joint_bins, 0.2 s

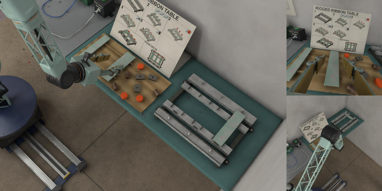R joints -12 48 118 94 55 16, 694 430 84, 2 84 -54, 100 -2 1, 80. Torso joints 165. Base. Camera 1375 -211 1349, -31 41 -86, 75 66 5

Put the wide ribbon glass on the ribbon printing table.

128 130 127 127 128 127 116 128 128 128 128
